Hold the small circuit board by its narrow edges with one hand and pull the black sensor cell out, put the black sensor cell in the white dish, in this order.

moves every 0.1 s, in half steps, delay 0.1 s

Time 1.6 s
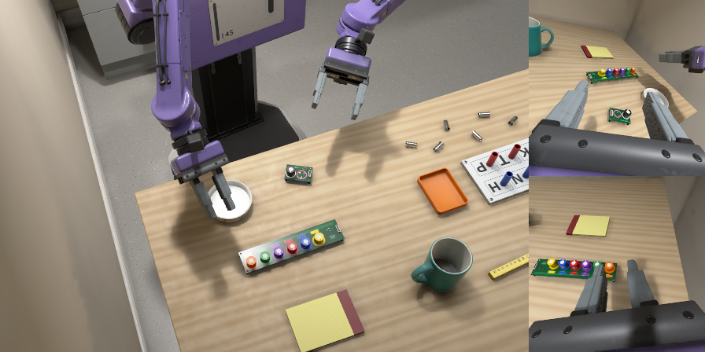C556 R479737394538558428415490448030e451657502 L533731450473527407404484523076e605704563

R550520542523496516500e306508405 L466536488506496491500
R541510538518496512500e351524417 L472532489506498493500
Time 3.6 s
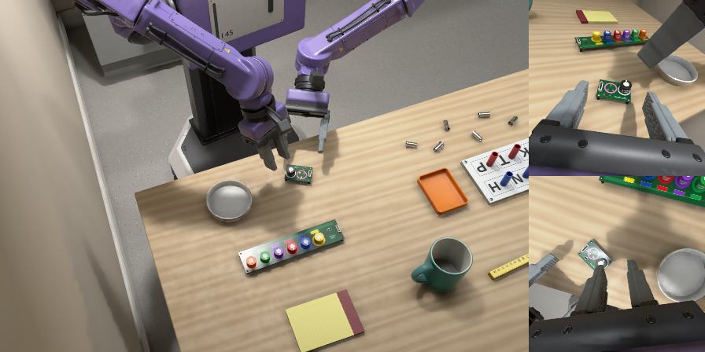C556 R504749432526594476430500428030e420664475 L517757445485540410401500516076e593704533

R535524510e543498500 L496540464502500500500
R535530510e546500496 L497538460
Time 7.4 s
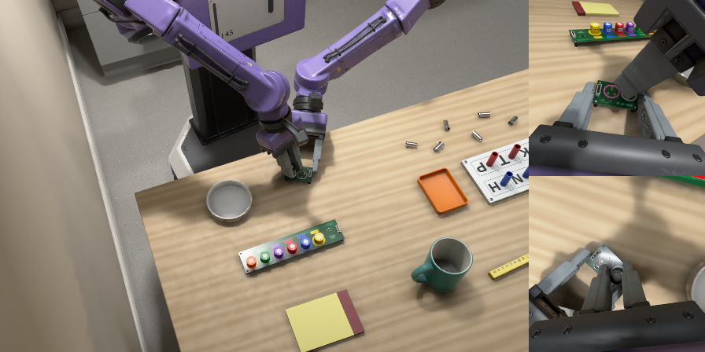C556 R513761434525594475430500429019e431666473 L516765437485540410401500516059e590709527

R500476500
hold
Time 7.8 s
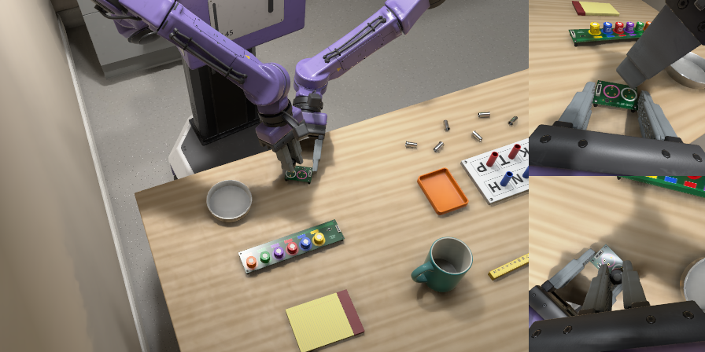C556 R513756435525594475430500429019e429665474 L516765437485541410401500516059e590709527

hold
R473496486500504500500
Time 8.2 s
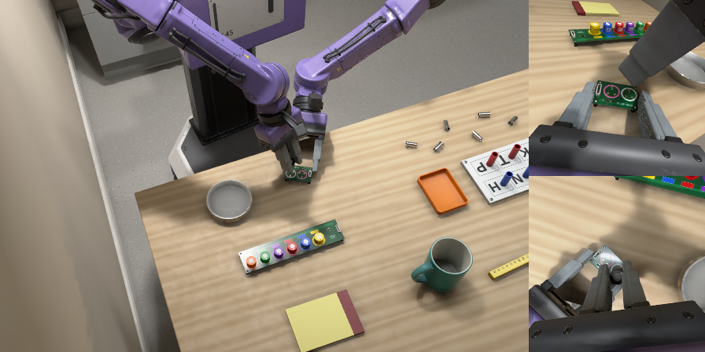C556 R512755434525594475429500429019e429665474 L516765437485541410401500516059e590709527

R386496443500522502500e431494513
R375502437500524502500e427498514
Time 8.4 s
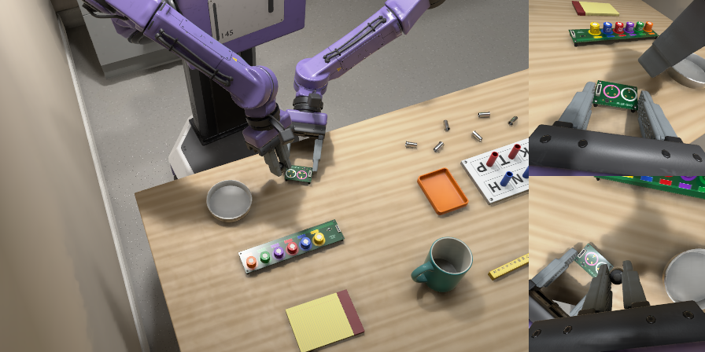C556 R504755430524593474426501433019e424664474 L516765437485541410401500516059e590709527

R373512436500524502500e430504511
R382526442500524502500
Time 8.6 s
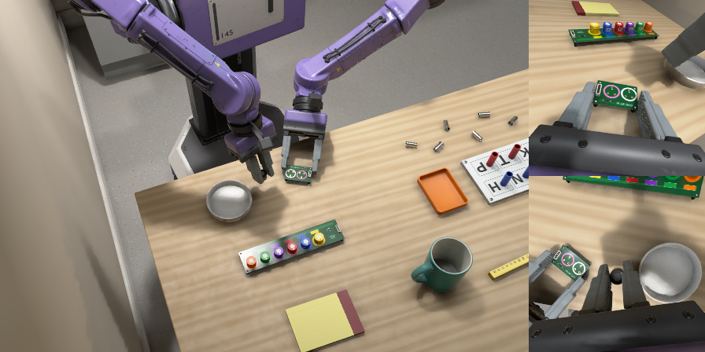C556 R494755425522593472422500438019e418664476 L516765437485541410401500516059e590709527

R400538451500522502500
R432546466500518502500
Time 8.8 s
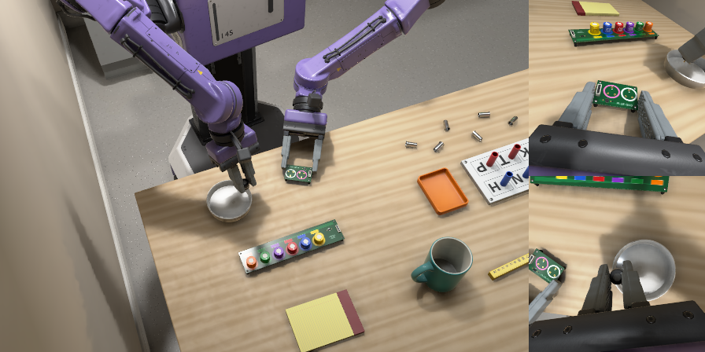C556 R485757420520594471418500443019e413665476 L516765437485541410401500516059e590709527

R461546481500514502500
R481538492
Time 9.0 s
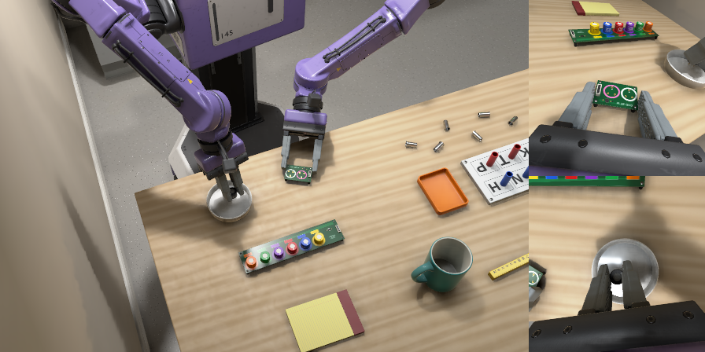C556 R479760417519594470415500447019e411665476 L516765437485541410401500516059e590709527

R492526498500504500500
hold
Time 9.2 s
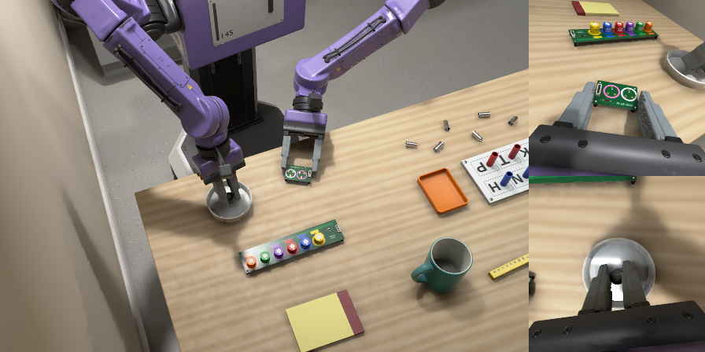C556 R478763417518594470414500449019e411666475 L516765437485541410401500516059e590709527

hold
R500502500
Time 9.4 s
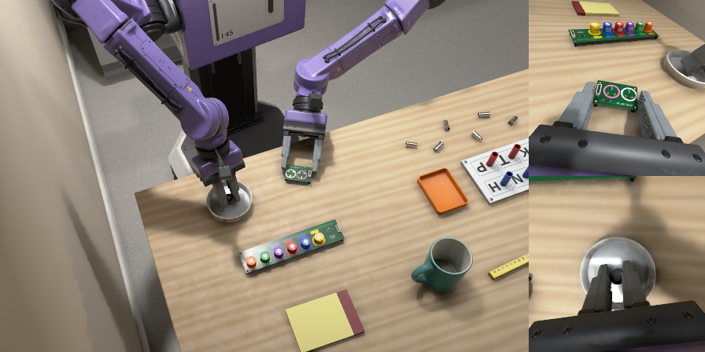C556 R478764417518594470414500449019e412666474 L516765437485541410401500516059e590709527

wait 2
R500500500500500500517 L500500500500500500515
hold
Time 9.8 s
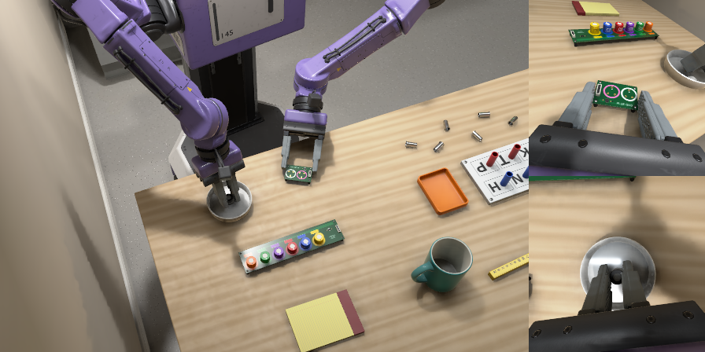C556 R478764417518594470414500449019e412666474 L516765437485541410401500516059e590709527

hold
R500500500
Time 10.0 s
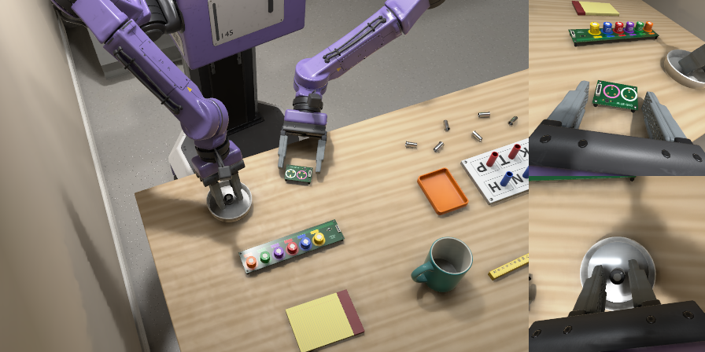C556 R478764417518594470414500449036e412666474 L516765437485541410401500516074e590709527

R500488500 L502492509
R500470502 L503478521
R496438507 L507458543
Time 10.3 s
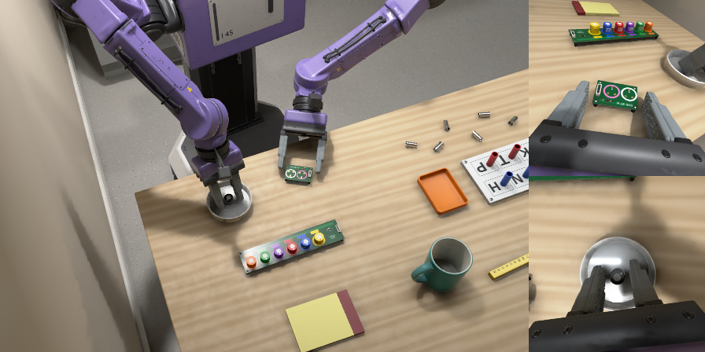C556 R478764417518594470414500449036e412666474 L516765437485541410401500516074e590709527

R492408517e463480545 L510434564
R486392524e457478554 L512420573
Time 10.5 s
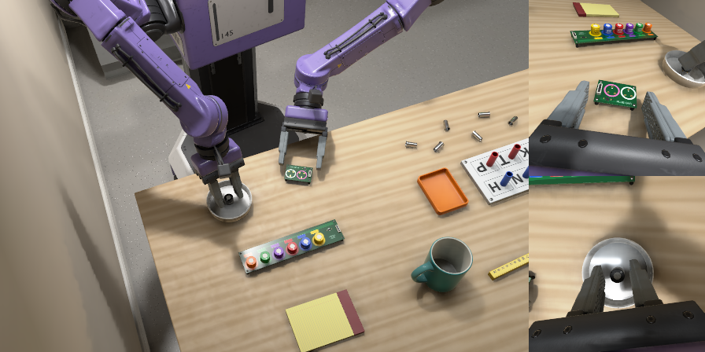C556 R478761417518594470414500449036e410665476 L517763439485541410401500516074e591708529

R485394529e450486550 L512416573
R486416526e446502529 L508432555
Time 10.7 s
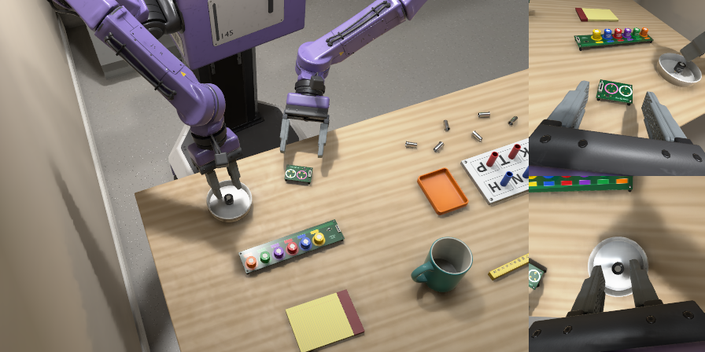C556 R477753418518593469414500449036e407664480 L517757445485541410401500516074e593704534

R490448516e460510512 L505458534
hold
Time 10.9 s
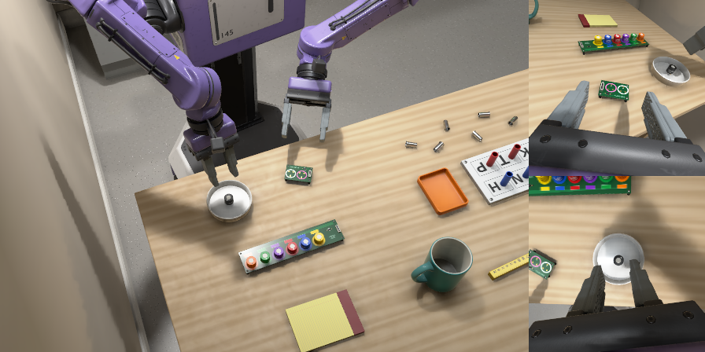C556 R476745421518593469414500449036e402663483 L518750450485540410401500516074e595700539

hold
hold
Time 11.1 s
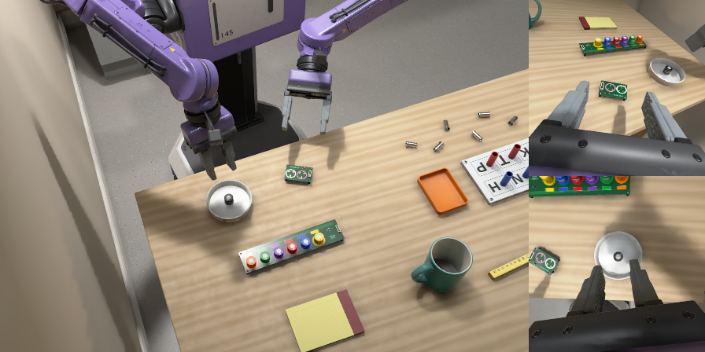C556 R475742422518594469414500449036e400664484 L518748452485541410401500516074e596698541

hold
hold
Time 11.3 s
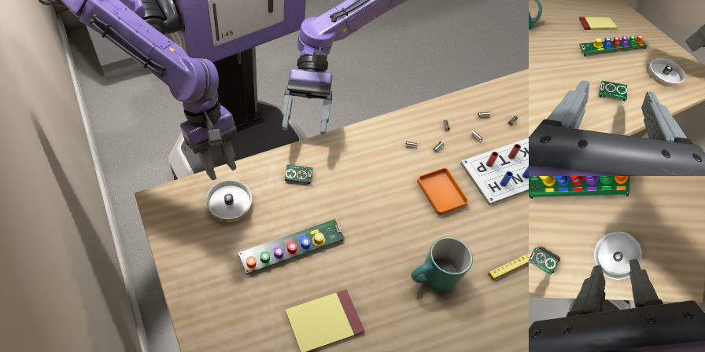C556 R475742422518594470414500449036e399664484 L519748452485541410401500516074e596698541

hold
hold
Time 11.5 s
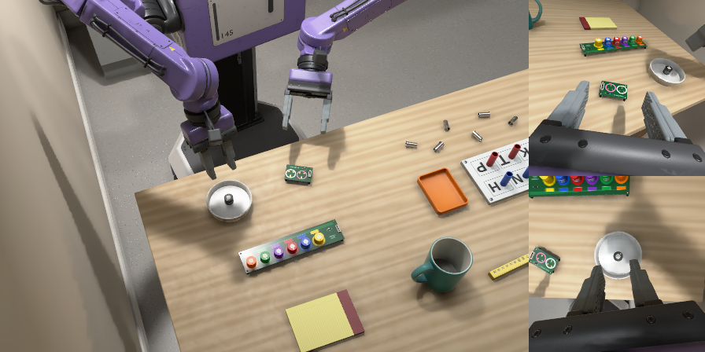C556 R475742422518594470414500449036e399664484 L519748452485541410401500516074e596698541

hold
hold
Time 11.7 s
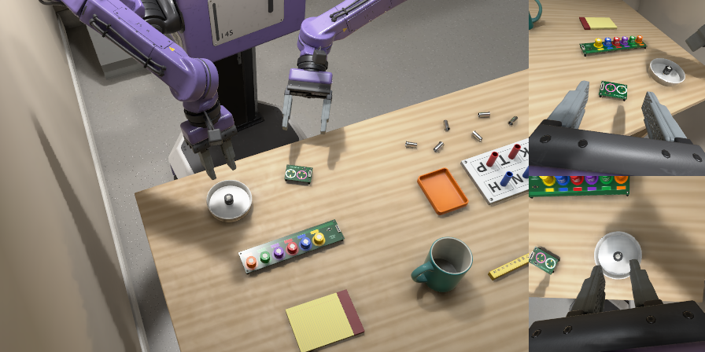C556 R475742422518594470414500449036e399664484 L519748452485541410401500516074e596698541

hold
hold
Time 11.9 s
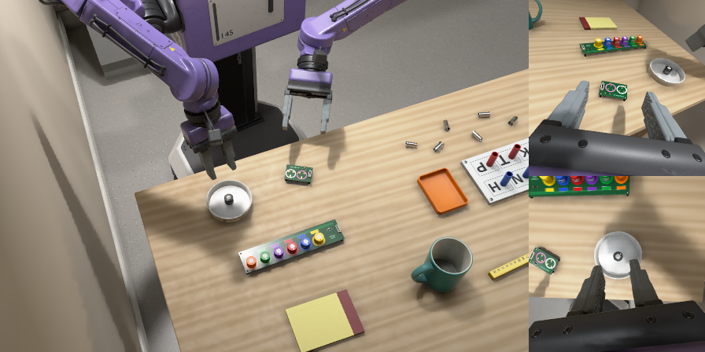C556 R475742422518594470414500449036e399664484 L519748452485541410401500516074e596698541

hold
hold
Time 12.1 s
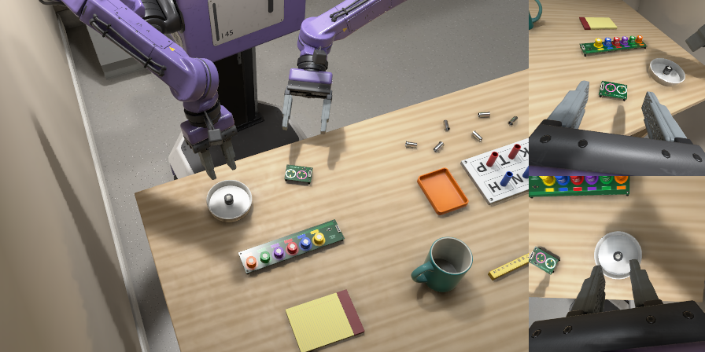C556 R475742422518594470414500449036e399664484 L519748452485541410401500516074e596698541

done
